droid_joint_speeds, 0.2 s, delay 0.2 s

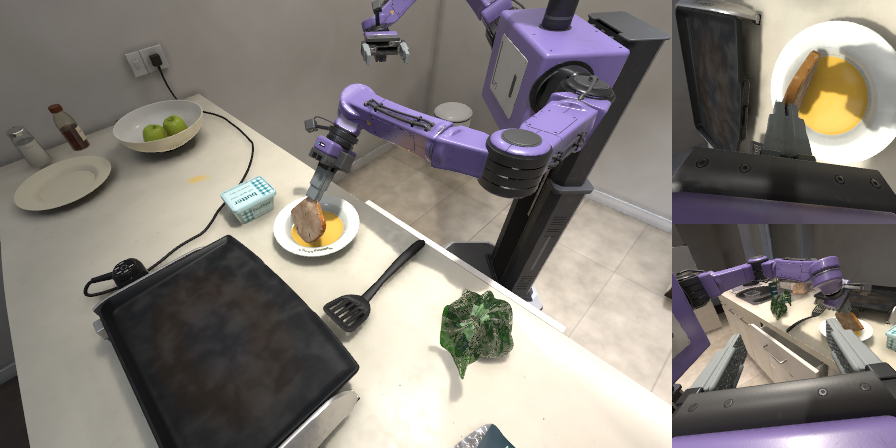R joints 144 45 27 113 61 -70 76, 437 -58 268, -14 99 -7, 99 14 6, 94. L joints 98 54 83 101 16 110 -32, 612 342 123, 47 49 -74, -51 -53 -68, 2. Torso joints 748. Camera 493 931 622, 9 -70 -71, -100 -6 -7

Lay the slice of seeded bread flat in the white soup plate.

[0.00, 0.00, 0.00, 0.00, 0.00, 0.00, 0.00, 0.00, -0.12, 0.01, 0.03, 0.08, 0.14, -0.04, 0.12, 0.94, 0.000]
